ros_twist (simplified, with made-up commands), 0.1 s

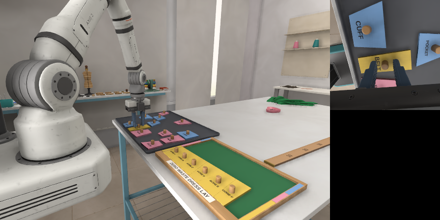R 416 260 29, 0 1 -100, 100 -9 0, 30. Base. Camera 54 -505 318, 54 80 -25, 83 -56 0

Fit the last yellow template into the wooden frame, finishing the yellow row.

twist: {linear: {x: 0.001, y: 0.000, z: -0.007}, angular: {x: 0.00, y: 0.00, z: 0.00}}
gripper: {position: 0.030}
cmd_vel: {linear: {x: 0.000, y: 0.000}, angular: {z: 0.00}}
